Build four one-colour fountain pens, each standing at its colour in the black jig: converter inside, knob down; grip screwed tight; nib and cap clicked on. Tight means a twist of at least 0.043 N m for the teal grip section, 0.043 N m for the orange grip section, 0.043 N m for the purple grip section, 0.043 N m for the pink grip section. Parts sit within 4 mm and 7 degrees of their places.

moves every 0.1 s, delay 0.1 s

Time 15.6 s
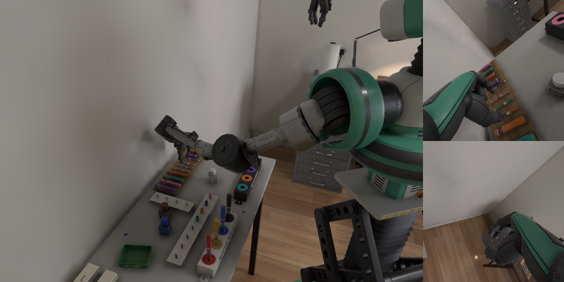C532 R596570565501600499473501596025t515527624i524567625m506568625r490540567l479539560e678554520 L472692524500600501463501407026t515482624i515425626m506457574r490460567l478461560e514631441

R497504498498500502500
R493509495494500505500
R488515491490499508500e502508504
R484520487487499510500e503510505
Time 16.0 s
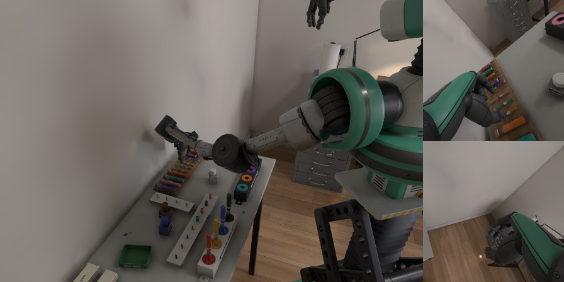C532 R593572563496600494473505596025t515527624i524567625m506568625r490540567l479539560e678555520 L472692524500600501463501407026t515482624i515425626m506457574r490460567l478461560e514631441

R480525483482500513500e503515507
R476527477477501516500e504519508
R473528472472503519500e505523509
R472525468467505521500e507526509
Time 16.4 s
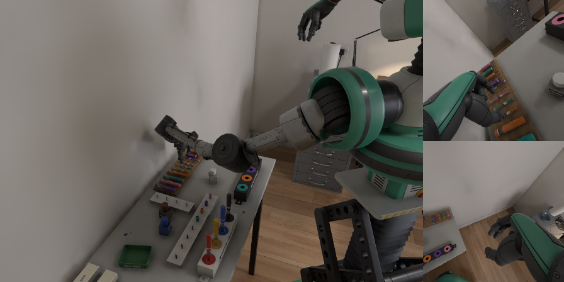C532 R583583555476592468470524592025t515527624i524567625m506568625r490540567l479539560e680561523 L472692524500600501463501407026t515482624i515425626m506457574r490460567l478461560e514631442

R472521464462507521500e507531509
R474515463456510521500e507534508
R475507465450513520500e508537507
R479500471444515519500e511538505
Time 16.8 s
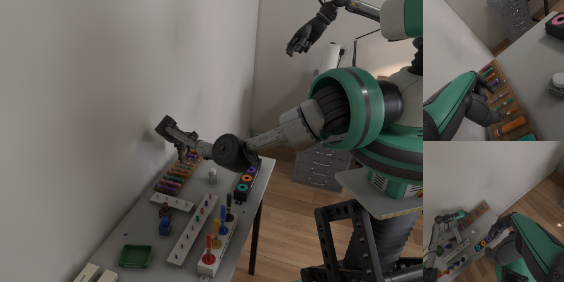C532 R570589539446551432467561572025t515527624i524567625m506568625r490540567l479539560e682572526 L472692524500600501463501407026t515482624i515425626m506457574r490460567l478461560e514631442

R483494479438517517500e512540503
R488492490433519513500e513543501
R493492504428520510500e514545498
R498497518424520506500e515545495
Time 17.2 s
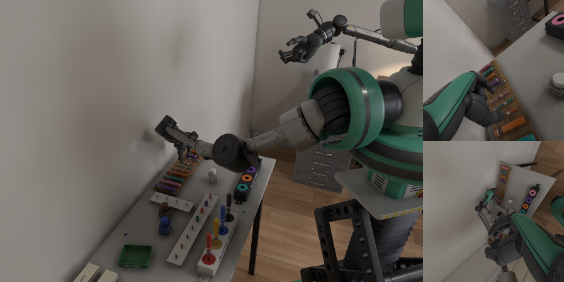C532 R562583532425473440459591510025t515527624i524567625m506568625r490540567l479539560e687588528 L472692524500600501463501407026t515482624i515425626m506457574r490460567l478461560e514631442

R502507531421519503500e516544491
R507523540418518501500e517544488
R511539544416516499500e518543485
R515556543415515497500e517541483
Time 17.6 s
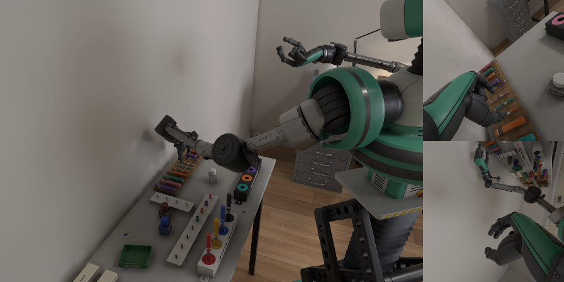C532 R564587549421442519446552434025t515527624i524567625m506568625r490540567l479539560e693606525 L472691524500600501463501407026t515482624i515425626m506457574r490460567l478461560e514630442

R516569540415514497500e516538481
R515577536415515498500
R513582534416516499500
R509583530417517500500
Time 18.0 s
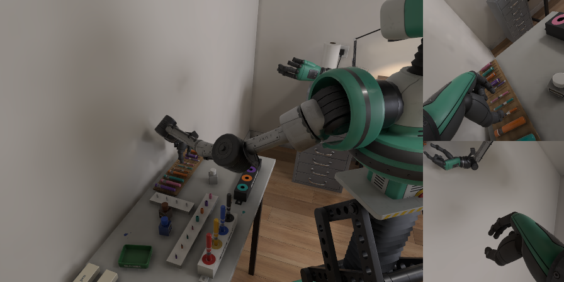C532 R571618567432506573431463438025t515527624i524567625m506568625r490540567l479539560e698621517 L472691524500600501463501407026t515482624i515425626m506457574r490460567l478461560e514631441

R506582522419518502500
R503579510421518503500
R501575496424516504500e479528482
R499567483427514504500e479526481
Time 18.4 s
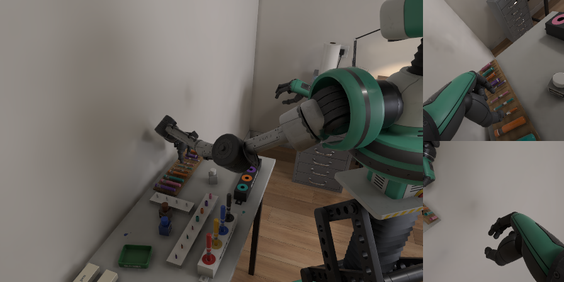C532 R574655572444573538429433524025t515527624i524567625m506568625r490540567l479539560e694633511 L472692524500600501463501407026t515482624i515425626m506457574r490460567l478461560e514631441

R498558472432513504500e480524481
R497546467437511504500e482520482
R496536464443509504500e484516483
R496527465450507503500e486513485
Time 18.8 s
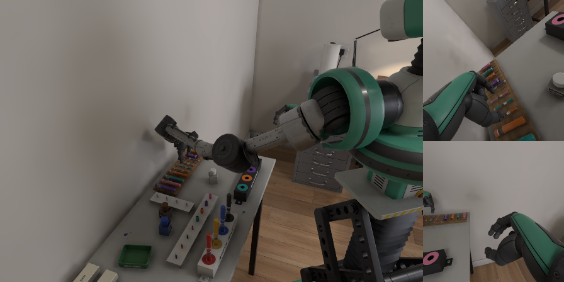C532 R572677558437573472443481580025t515527624i524567625m506568625r490540567l479539560e686642504 L472692524500600501463501407026t515482624i515425626m506457574r490460567l478461560e514631441

R496519468457505503500
R497513472463503503500
R497507477471502503500
R498504483479501502500
